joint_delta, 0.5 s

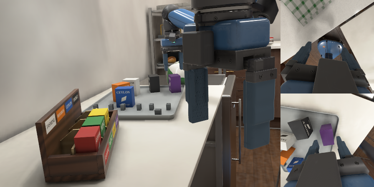R joints 78 11 101 0 -111 32, 164 -620 111, 0 0 -100, -94 34 0, 56. L joints -7 24 91 0 -115 7, 562 156 165, 0 0 -100, 0 -100 0, 94. Torso joints 841. Base. Camera 787 418 287, -39 -89 -23, -91 42 -8

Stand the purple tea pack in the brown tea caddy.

R498495465496537506500 B500500500
